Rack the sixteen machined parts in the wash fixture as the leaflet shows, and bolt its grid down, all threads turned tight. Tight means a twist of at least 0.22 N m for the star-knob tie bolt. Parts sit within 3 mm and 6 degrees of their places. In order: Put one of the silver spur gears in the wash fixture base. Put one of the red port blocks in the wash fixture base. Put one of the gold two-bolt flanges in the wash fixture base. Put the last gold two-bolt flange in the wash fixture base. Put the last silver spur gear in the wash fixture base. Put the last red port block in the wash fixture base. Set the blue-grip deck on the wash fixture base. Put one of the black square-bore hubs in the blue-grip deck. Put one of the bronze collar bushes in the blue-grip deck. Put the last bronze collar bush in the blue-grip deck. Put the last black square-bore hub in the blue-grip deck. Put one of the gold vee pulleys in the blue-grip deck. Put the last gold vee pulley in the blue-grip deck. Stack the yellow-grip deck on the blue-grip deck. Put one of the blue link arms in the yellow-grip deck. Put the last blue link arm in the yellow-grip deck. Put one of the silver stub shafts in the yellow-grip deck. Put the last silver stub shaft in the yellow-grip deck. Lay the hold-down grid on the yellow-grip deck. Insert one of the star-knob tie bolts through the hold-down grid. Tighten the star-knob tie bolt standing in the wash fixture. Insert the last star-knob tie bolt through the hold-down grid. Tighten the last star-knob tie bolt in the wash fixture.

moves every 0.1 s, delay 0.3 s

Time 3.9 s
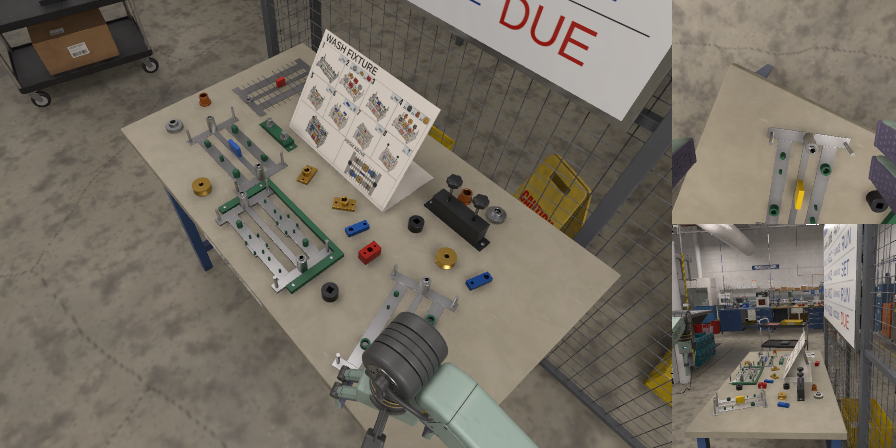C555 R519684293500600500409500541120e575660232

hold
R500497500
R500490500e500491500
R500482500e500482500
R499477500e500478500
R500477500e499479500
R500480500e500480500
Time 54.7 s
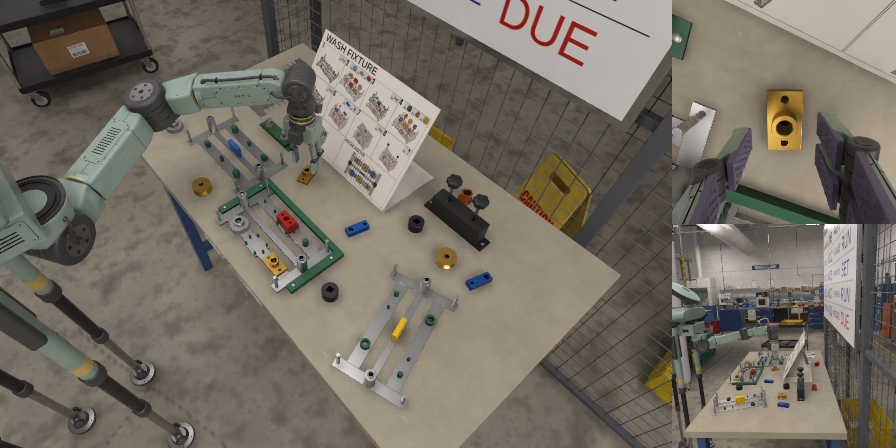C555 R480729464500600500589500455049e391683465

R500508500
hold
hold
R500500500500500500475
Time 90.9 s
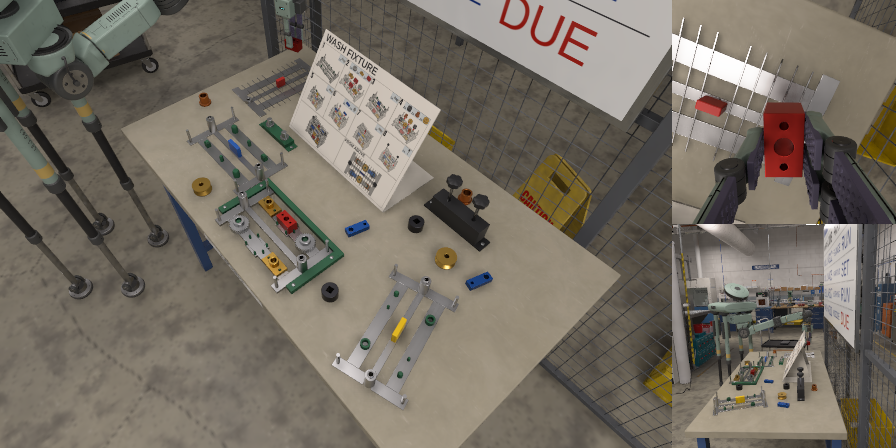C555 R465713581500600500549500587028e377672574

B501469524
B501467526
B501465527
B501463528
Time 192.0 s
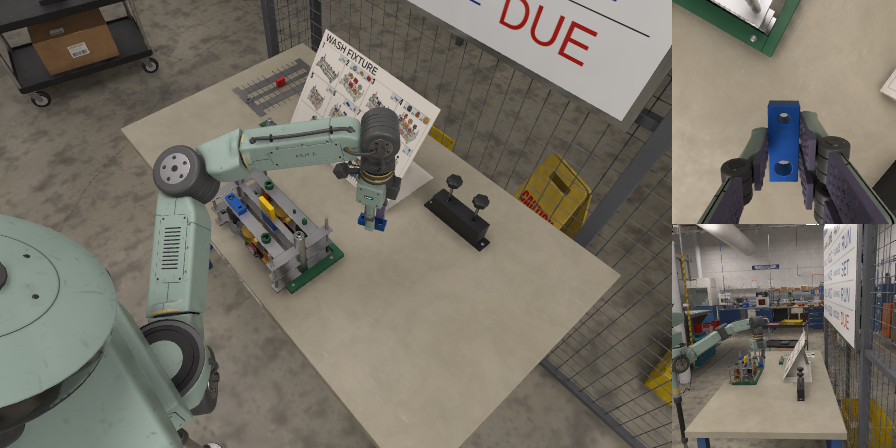C555 R516701398501600500540499592021e429663392

R445513515499517501500e452508486
R459525511500514501500e462511488
R479529507500509501500e476506491
R492522503500505501500e489501495
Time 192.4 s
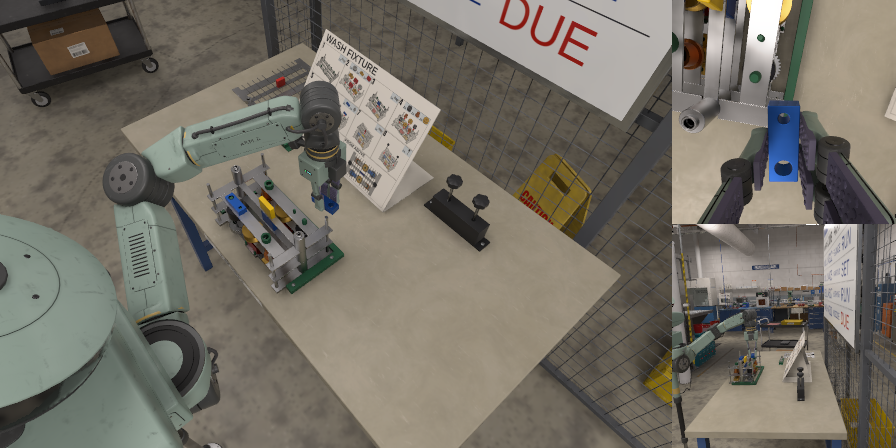C555 R491695405501600500566499575021e407664387

hold
hold
hold
R500500500
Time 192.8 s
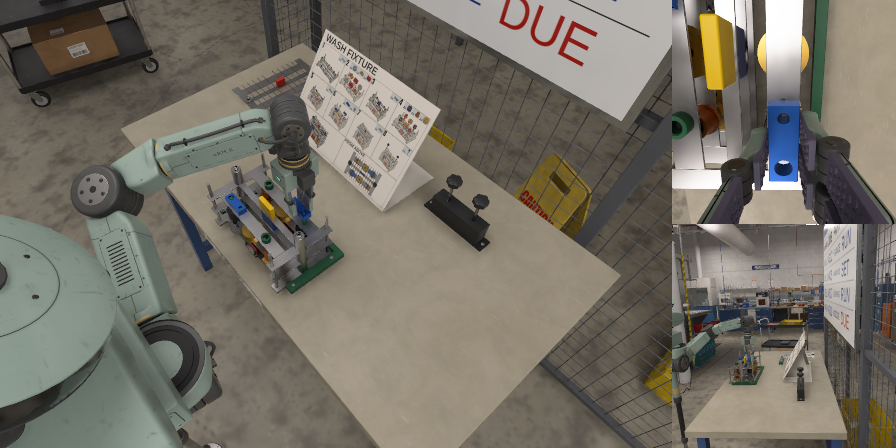C555 R479706408500600500577500564021e395667383

R500501500
R500503500
R500505500500499500500
R500505500
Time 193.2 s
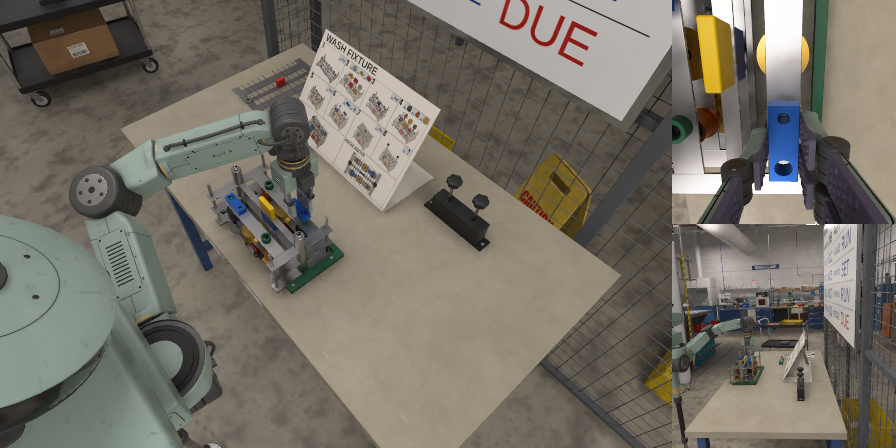C555 R479706408500600500577500564021e395667383

R500505500
R500505500
R500506500
R500506500
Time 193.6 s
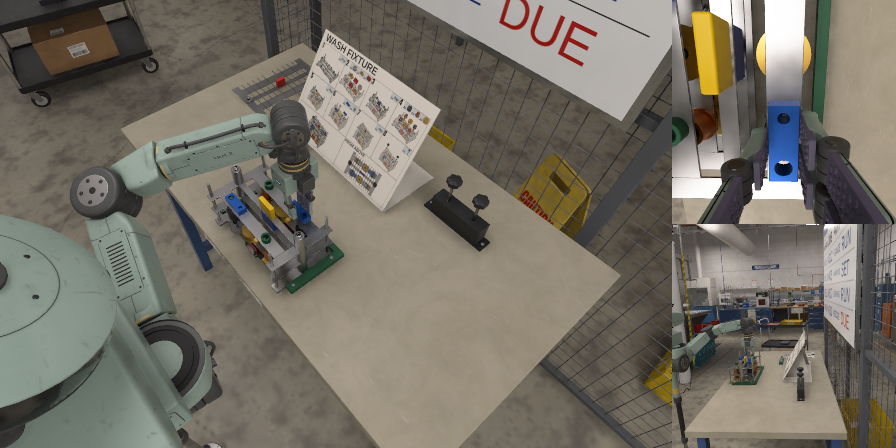C555 R479708408500600500577500564021e395668384

R500505500
R500505500
R500505500
hold
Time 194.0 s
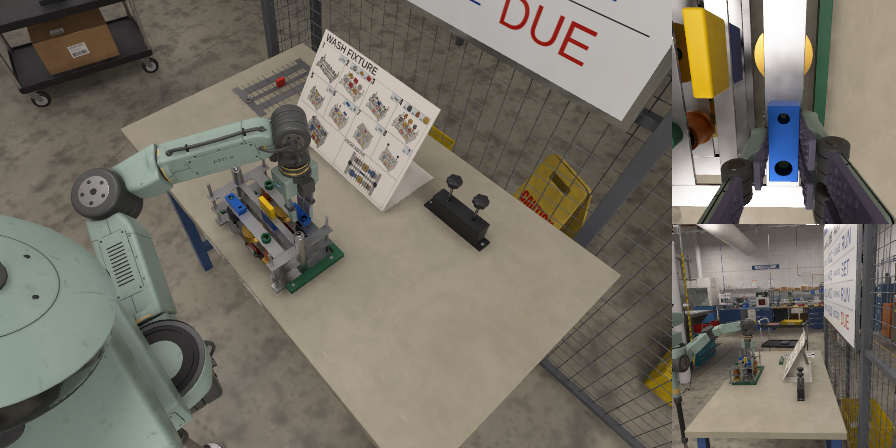C555 R479711408500600500577500564021e394669384

hold
R500501500500500500531
hold
hold
hold
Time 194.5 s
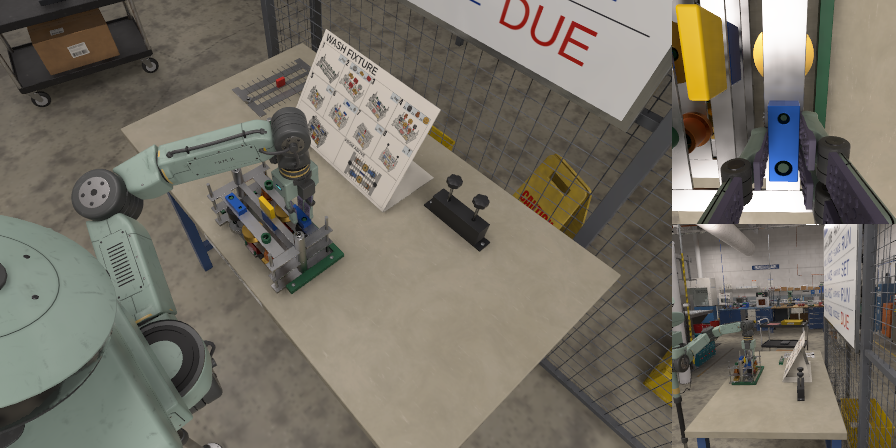C555 R479712408500600500577500564021e394670384

hold
hold
hold
hold
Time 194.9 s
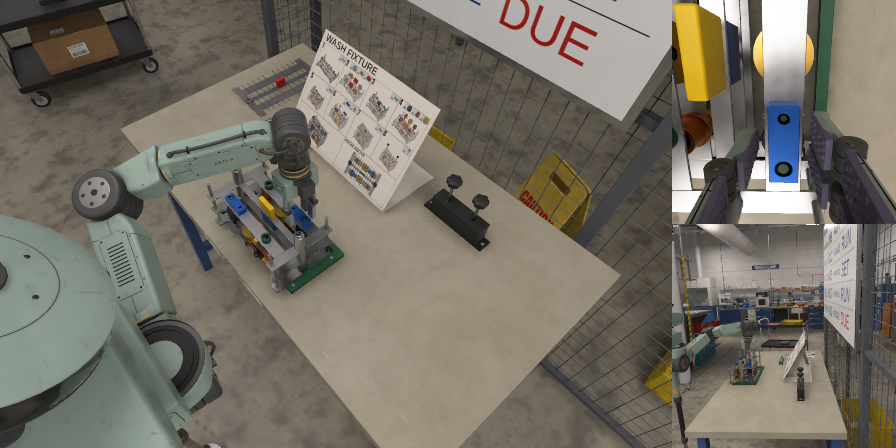C555 R479712408500600500577500564042e394671384

R500494500
R500476500e503486497
R500460500e506478495
R500456500e508478495
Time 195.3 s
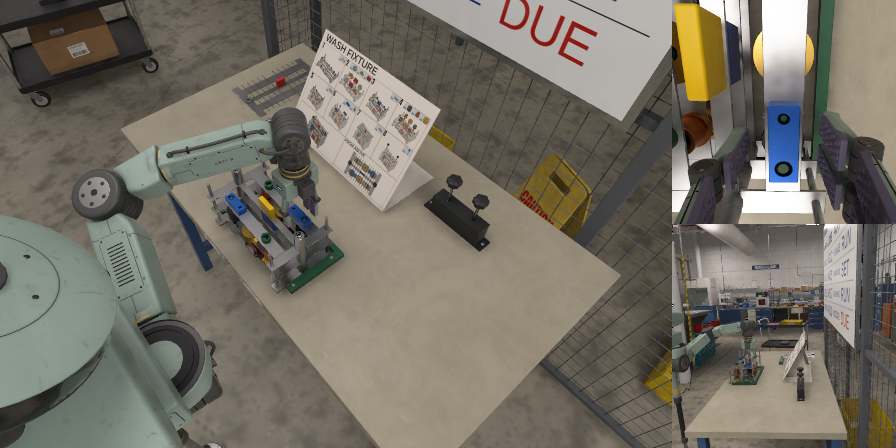C555 R479712408500600500577500564052e394671384

R500465500e507484496
R500481500
hold
hold
